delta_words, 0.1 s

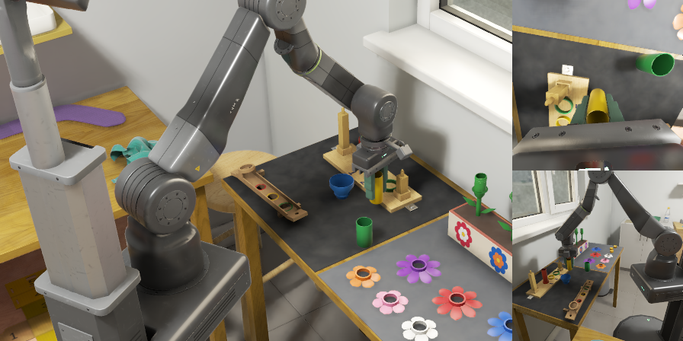R 177 1161 1598, 0 100 0, -73 0 -69, 30. Base. Camera 1966, -5 56 83, 100 9 0

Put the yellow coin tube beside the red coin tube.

R right 5 up 13 away 39 cw 2 close 10
